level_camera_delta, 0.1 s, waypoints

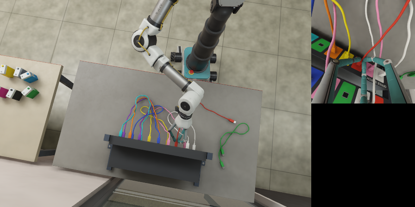R 117 1134 22, -10 82 -57, 98 -1 -18, 5, tips 0 -14 200, 8 2 198, 0 4 197. Base. Camera 1218, 0 98 20, 100 0 0

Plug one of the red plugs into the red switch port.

R499501500498498500495t500509498i493498497m500496499 B500500500
